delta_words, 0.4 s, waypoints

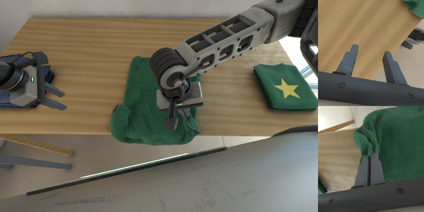R 84 393 185, 32 95 0, -95 32 -2, 2. L -329 390 230, 23 97 11, 41 0 -91, 46. Base. Head -12 62. Camera 502, 0 88 47, 100 0 0

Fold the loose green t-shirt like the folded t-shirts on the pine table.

R left 57 down 25 away 1 tipnear 1 cw 11 tipright 10 open 1 L right 0 tipaway 0
